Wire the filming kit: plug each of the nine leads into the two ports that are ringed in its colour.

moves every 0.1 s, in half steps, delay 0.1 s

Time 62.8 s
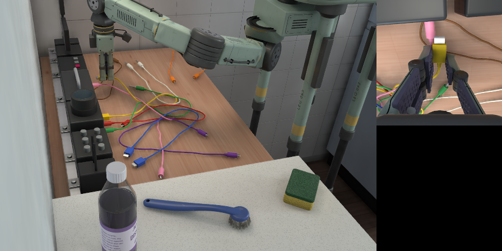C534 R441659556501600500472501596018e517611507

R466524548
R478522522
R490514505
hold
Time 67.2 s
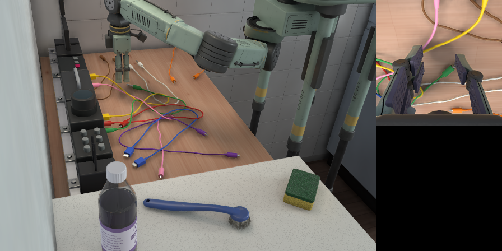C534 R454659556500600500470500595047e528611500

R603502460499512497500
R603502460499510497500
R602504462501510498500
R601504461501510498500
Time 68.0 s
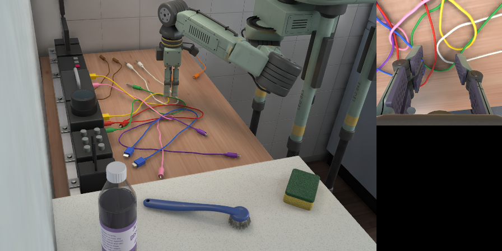C534 R495660540500600500484500599047e567617486

hold
hold
hold
R484508492499492497466
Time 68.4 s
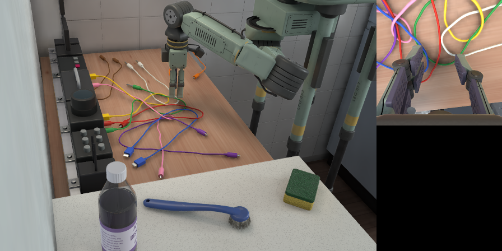C534 R499660539500600500485500599047e570618486

R467516486498484499500
R455528482500476500500
R453534482500474500500
R465540490500482500500
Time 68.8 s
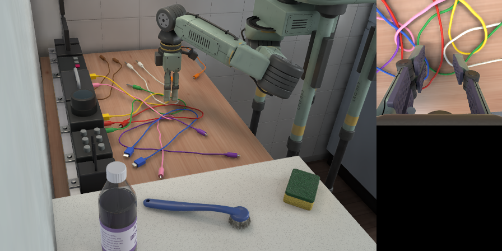C534 R495663537501600500478500597041e567618486

R479542499e488512498
R492536506e494506500
R498524506e498504499
R499512502e501506498
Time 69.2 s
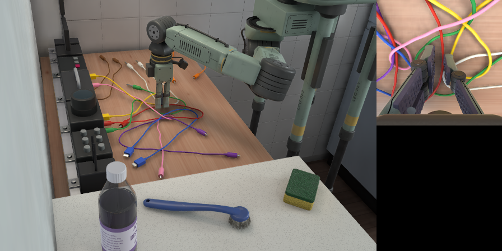C534 R489672535502600500467500594013e563620486

R500504500
hold
R500502500500500500487
hold
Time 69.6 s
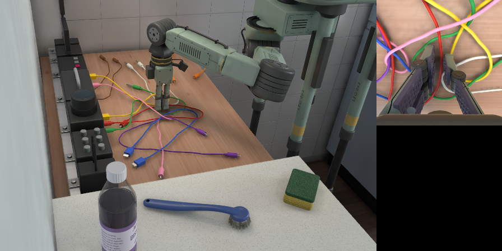C534 R488673535501600500467500595013e563621486

hold
hold
hold
hold
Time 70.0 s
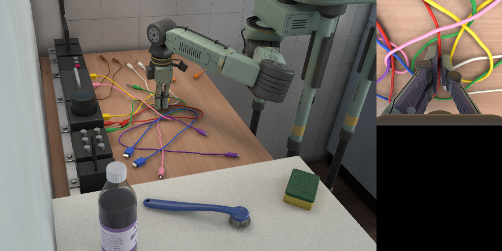C534 R488673535501600500467500594003e563621486

hold
hold
hold
hold
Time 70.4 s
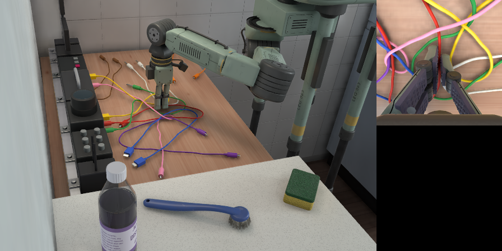C534 R488673535501600500467500595003e563621486

R509492503
R521484507499500502500
R537486511
R550492515
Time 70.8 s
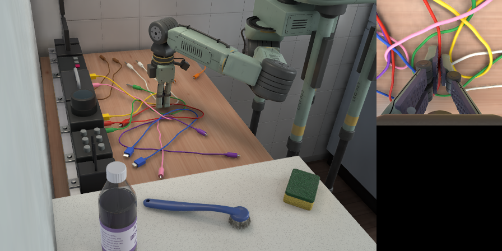C534 R490672536501600500467500595003e564620486

R555498517
R554500517
R538506511
R527508507501500498514e521500501
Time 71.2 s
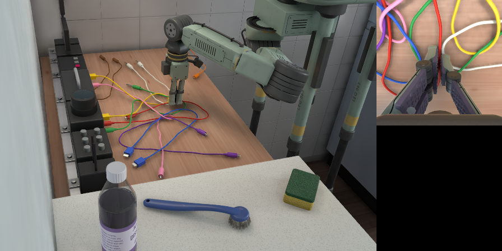C534 R501671539500600500467500594003e573621485

R513506505
hold
hold
hold
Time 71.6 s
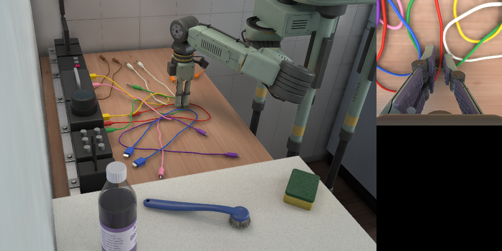C534 R505672541500600500467500594015e575621485

hold
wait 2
R499504502
R499506502500500500483
R499504502
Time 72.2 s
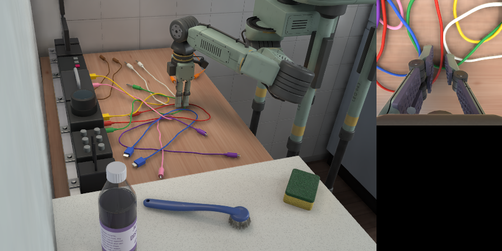C534 R505672541501600500467500594017e575621485

hold
hold
hold
hold
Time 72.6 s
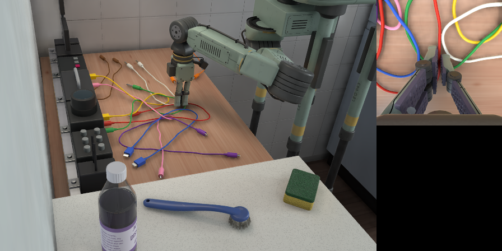C534 R504673541501600500467500594004e575621485

hold
hold
R502500501
R511498500500488500500
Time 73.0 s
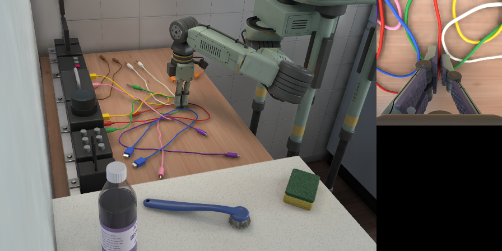C534 R504673541501600500467500594003e575621485

R522494497500476500500
R529494497499472502500
R526498499500474500500
R517500500
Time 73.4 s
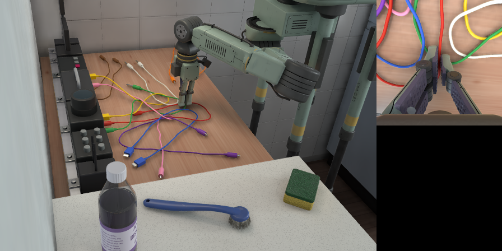C534 R508672541500600500457500590003e580620486

R507500498501494498500
hold
hold
R498484499499500502540
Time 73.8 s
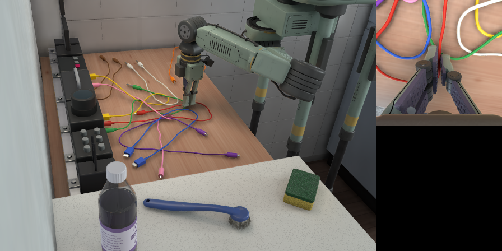C534 R511672540501600500449500586003e582619486

R494466498499500502540
R483450494500502500540e488474504
R467444486500506500540e477470505
R443456476500510500500
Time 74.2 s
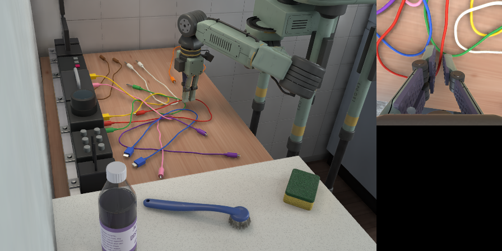C534 R509666540500600500449500586014e581617487

R423474467500514500500
R413494463500516500500
R408502461500516500500e432506500
R413506463499514502500e440504502
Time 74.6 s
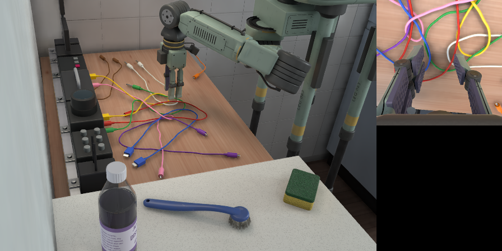C534 R494659533500600500457500590048e570615487

R421506466499514502500e446504504
R442506473
R462504482497504501500
R480502491
